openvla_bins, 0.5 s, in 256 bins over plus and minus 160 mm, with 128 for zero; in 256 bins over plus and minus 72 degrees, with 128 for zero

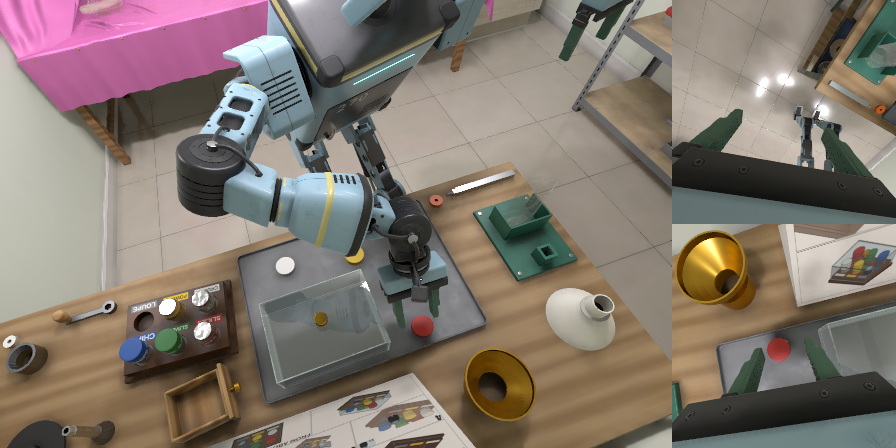R 155 173 681, 21 83 51, -95 29 -8, 56. L 535 -389 769, 8 53 85, -83 50 -24, 110. Base. Camera 769, -8 -53 -85

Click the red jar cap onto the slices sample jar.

143 143 155 128 128 128 130 128 128 128 128 128 128 255 128 128 128
